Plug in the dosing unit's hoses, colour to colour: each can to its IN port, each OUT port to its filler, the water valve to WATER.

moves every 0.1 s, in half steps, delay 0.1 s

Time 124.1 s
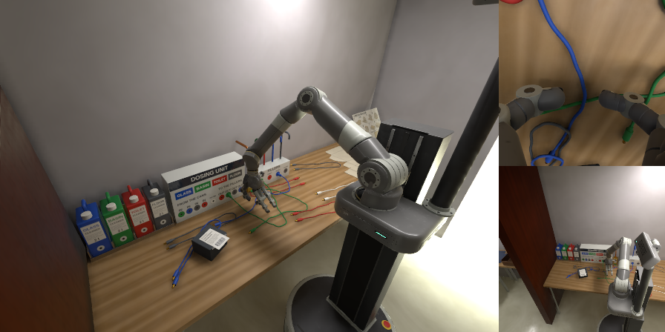C528 R503694504501600492577494436038t500468658i530625657m500530660r470623658e565551488

R501546499500486500500m500495500e495538518
R501542499500490500500t500503500m500495500e499538520
R501536499500494500500t500502500m500495500e498530513
R501530499t500502500m500495500e495522507
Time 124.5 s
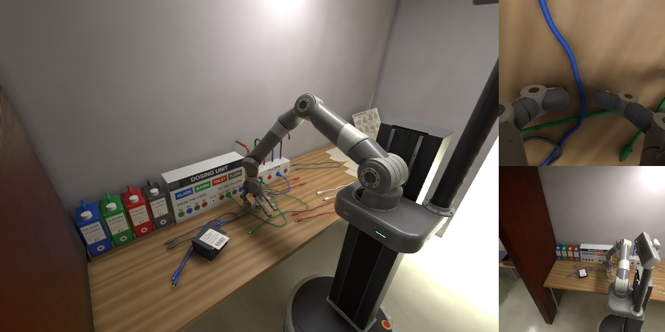C528 R503704503503600491583493445027t500473658i530625657m500523660r470623658e563558492

R500516500t500503500m500495500e497510503
Rt500504500m500495500e497502500
Rm500495500
Rt500504501m500495500
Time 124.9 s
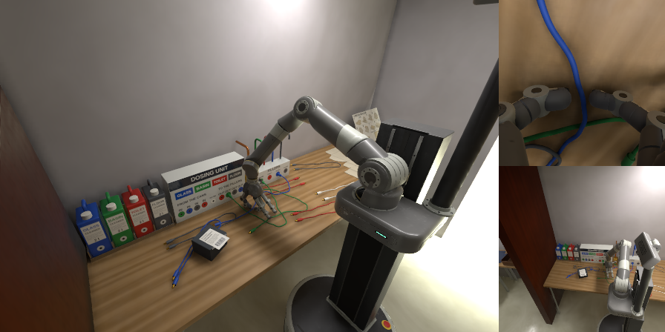C528 R503706504502600492583494445018t500476657i530625657m500518660r470623658e562561493

Rm500495500
Rt500504501m500495500
Rt500504500m500495500
Rt500504500m500495500
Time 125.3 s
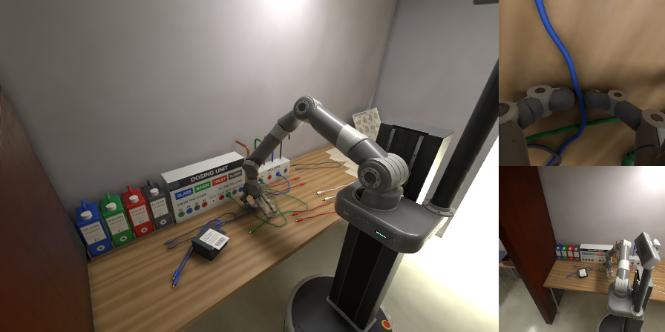C528 R503706504502600492583494445009t500480658i530625657m500512660r470623658e562561493

Rt500504500m500495500
Rt500504500m500494499
Rt500505500m500494499
Rt500501500m500498499
